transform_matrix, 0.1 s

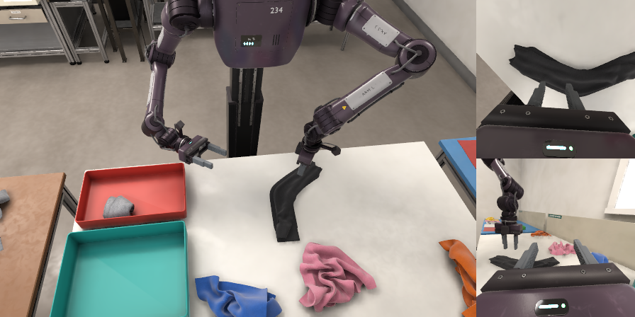R 354 -168 1045, 61 78 12, 75 -62 21, 72. L 337 162 918, 2 -3 -100, 83 -56 3, 40. Base. Camera 991 -198 1873, -60 10 -79, 13 99 3
right matrix: -0.240 0.753 0.612 0.354 0.035 -0.623 0.781 -0.168 0.970 0.210 0.123 1.045; gripper: 0.072
left matrix: 0.563 0.827 0.018 0.337 0.827 -0.562 -0.032 0.162 -0.016 0.033 -0.999 0.918; gripper: 0.040
base: 0.000 0.000 0.000

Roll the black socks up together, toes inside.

right matrix: -0.222 0.763 0.607 0.356 0.039 -0.616 0.787 -0.137 0.974 0.198 0.107 1.030
left matrix: 0.659 0.752 0.002 0.324 0.752 -0.659 -0.004 0.179 -0.002 0.005 -1.000 0.909
